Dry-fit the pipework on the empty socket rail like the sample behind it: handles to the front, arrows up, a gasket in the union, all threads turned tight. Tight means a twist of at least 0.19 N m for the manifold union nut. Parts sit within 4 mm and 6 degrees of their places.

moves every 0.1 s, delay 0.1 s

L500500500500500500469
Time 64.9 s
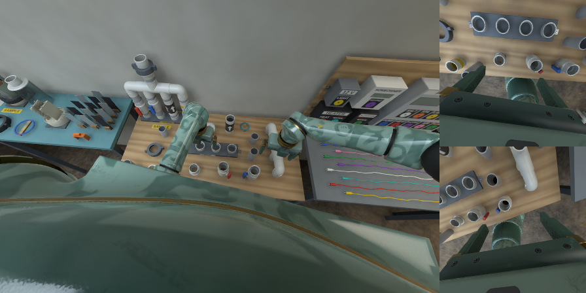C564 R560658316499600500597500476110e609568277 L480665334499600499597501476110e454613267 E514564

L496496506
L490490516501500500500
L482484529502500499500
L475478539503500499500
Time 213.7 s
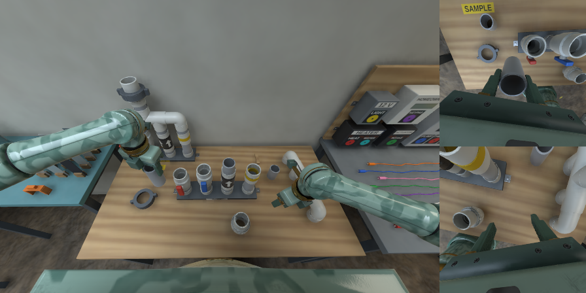C550 R562647308493599515591500542075e624581259 L444621326500600500597500475048e386565284 E500550

L531494520
L521504514
L512512508
L505510503
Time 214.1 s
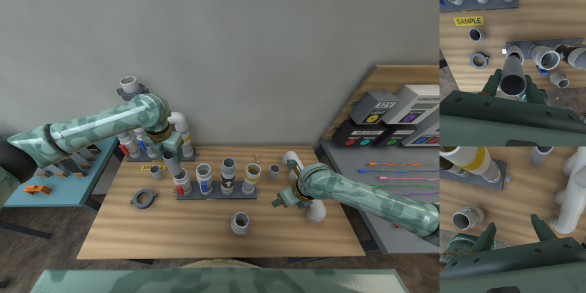C550 R562647307493599515591500542075e624581259 L458619335500600500597500474048e398565295 E500550

hold
L500500499
hold
hold
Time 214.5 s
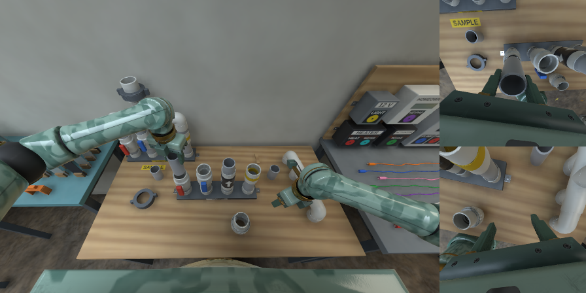C550 R562647308493599515591500542075e624581259 L459621335500600500597500475048e400567295 E500550

hold
L499506499
L499512498
L500515498
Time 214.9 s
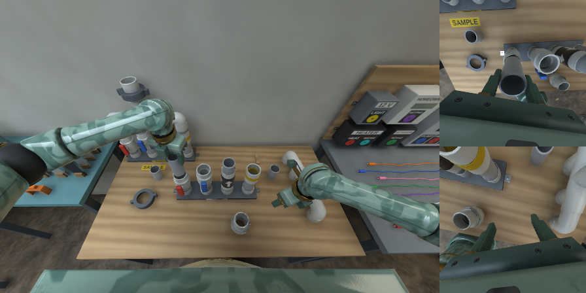C550 R562647308493599515591500542075e624581259 L459623335500600500597500474048e400568295 E500550

L500514499
L500513499
L500513499
L500513500
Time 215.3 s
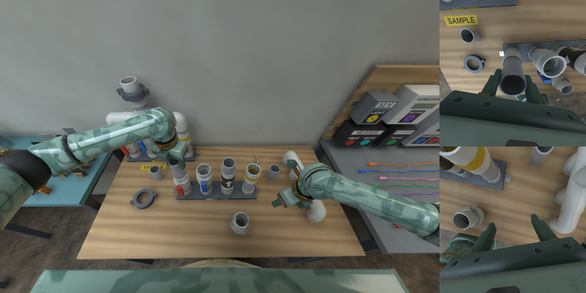C550 R562647307493599515591500542075e624581259 L459629335500600500597500474048e400571293 E500550

L500512500
L501507499
hold
L500502499500500500500
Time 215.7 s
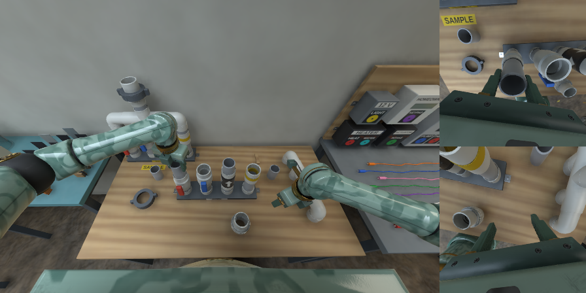C550 R562647308493599515591500542075e624581259 L459633335500600500597500474048e401573293 E500550

hold
L500502500500500500518
L500501500
L500500500
hold
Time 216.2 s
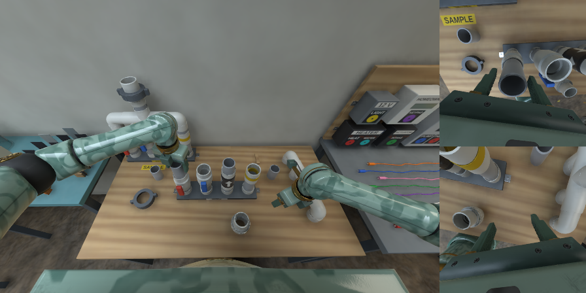C550 R562647307493599515591500542075e624581259 L459634335500600500597500474066e401574293 E500550

L500495500
L500484499
L499472500
L497461501
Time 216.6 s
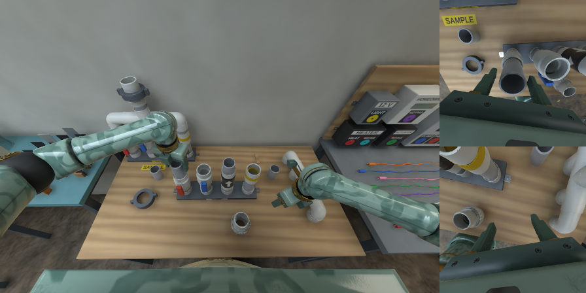C550 R562647307493599515591500542075e624581259 L459631335500600500597500475066e401572293 E500550

L493457503501500500504e491478503
L482464509503500499500e487483497
L471478516505500499500
L464499520506500498500
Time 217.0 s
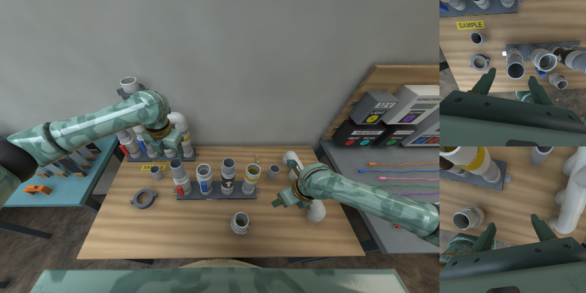C550 R562648308493599515591500542075e624581259 L456615337501600503597500474070e396564294 E500550

L463517521507500498500
L464529520507500498500
L466535519507499499500
L470543517506499499500
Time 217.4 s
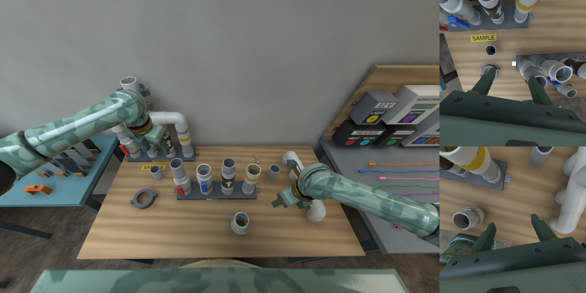C550 R562648308493599515591500542075e624581259 L441619345504599512597500474070e390567287 E500550

L475549514506500499500
L478553513505500499500
L479554512505500499500
L480552511505500499500
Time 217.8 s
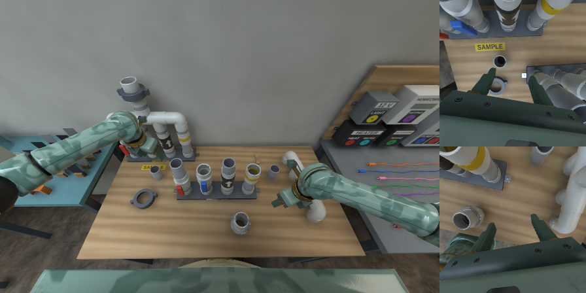C550 R562647308493599515591500542075e624581259 L429639352505598519597500475070e389575281 E500550

L481547510505500499500
L487536508
L491526504502500500500
L497513501
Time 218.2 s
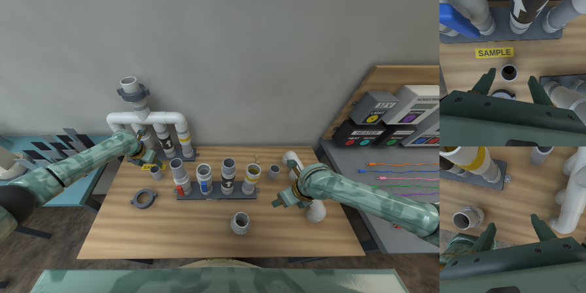C550 R562647308493599515591500542075e624581259 L421658356506597524597500475070e393583279 E500550

L499504500501500500500
hold
hold
L500509499
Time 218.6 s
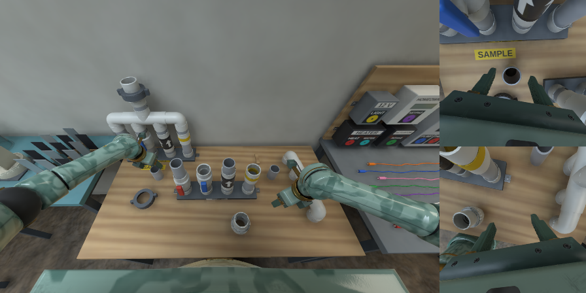C550 R562647308493599515591500542075e624581259 L420661357507597525597500475070e394584279 E500550

L499519498
L500525498
L500525499
L501523499
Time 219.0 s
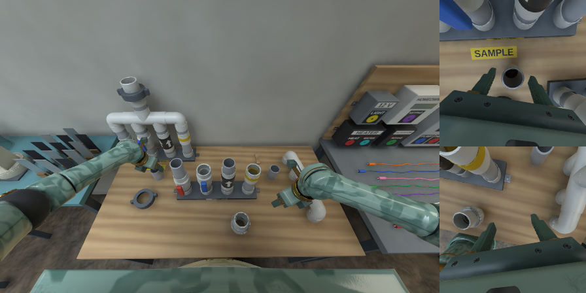C550 R562648308493599515591500542075e624581259 L420670356507597525597500475070e397587279 E500550

L500518500
L500510500
L500503499500500500464
L499500499
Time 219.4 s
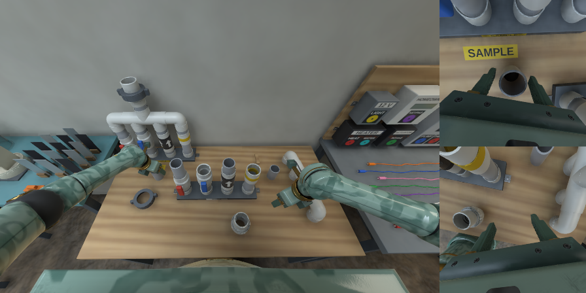C550 R562648308493599515591500542075e624581259 L420676356507597525597500475067e401590280 E500550

hold
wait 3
L500498500
L501486499
L503471499
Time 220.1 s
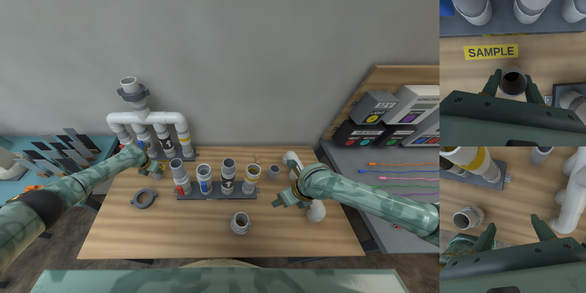C550 R562648308493599515591500542075e624581259 L420675356506597525597500475048e401590280 E500550

L510457497
L517448495
L521442494
L522441493
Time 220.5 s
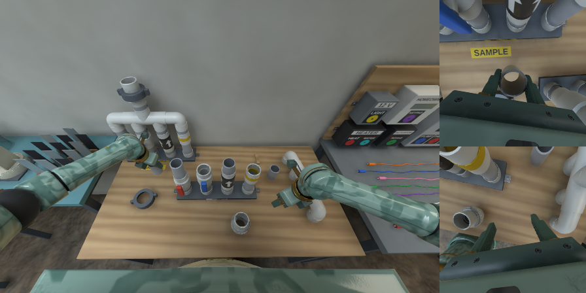C550 R562648308493599515591500542075e624581259 L425657355506597525597500475048e394584278 E500550

L523441493
L524441492e491478508
L525442492e495477512
L525443492
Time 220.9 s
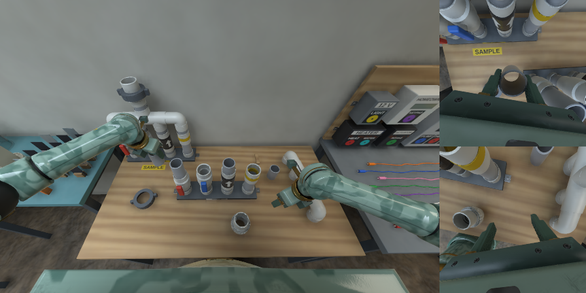C550 R562647308493599515591500542075e624581259 L435632351506596526597500475048e388576280 E500550

L525448492
L527455491
L536469489
L546484486
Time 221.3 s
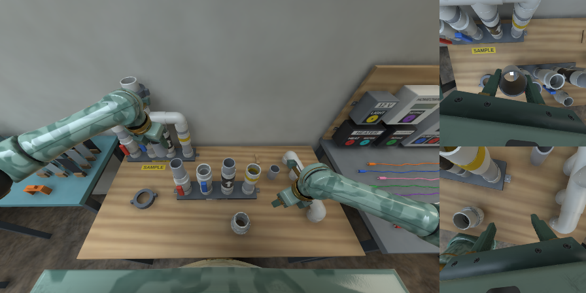C550 R562647308493599515591500542075e624581259 L446612348506596526597500475048e389568285 E500550

L554495483
L558498482
L557499482
L553501483
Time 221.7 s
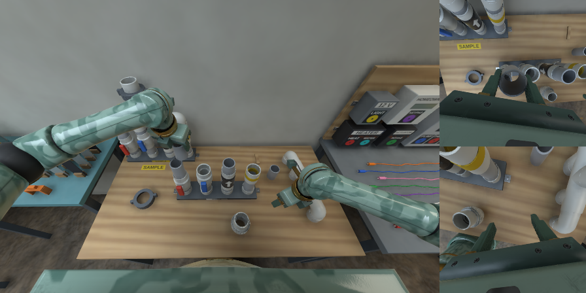C550 R562647308493599515591500542075e624581259 L468610341506597525597500475048e399567295 E500550

L541511486
L528522491
L514526495
L505523498
